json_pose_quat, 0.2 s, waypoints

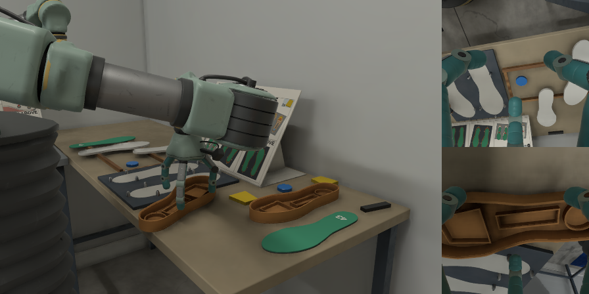R 471 -165 852, 2 7 -100, -89 46 2, 113, tips 0 -65 147, 56 32 147, -56 32 147. L 439 300 1046, 0 0 -100, -7 100 0, 70, tips 0 43 146, 37 -21 147, -37 -21 147. Base. Camera -109 -736 1176, 75 60 -26, 62 -78 -1
{"right": {"position": [0.471, -0.165, 0.852], "rotation": [0.026, -0.520, 0.854, 0.027], "gripper": 0.113, "thumb": [0.000, -0.065, 0.147], "index": [0.056, 0.032, 0.147], "middle": [-0.056, 0.032, 0.147]}, "left": {"position": [0.439, 0.300, 1.046], "rotation": [0.002, -0.033, 0.999, -0.001], "gripper": 0.070, "thumb": [0.000, 0.043, 0.146], "index": [0.037, -0.021, 0.147], "middle": [-0.037, -0.021, 0.147]}, "base": [0.000, 0.000, 0.000]}

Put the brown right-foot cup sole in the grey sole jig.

{"right": {"position": [0.472, -0.164, 0.833]}, "left": {"index": [0.037, -0.021, 0.146], "middle": [-0.037, -0.021, 0.146]}}
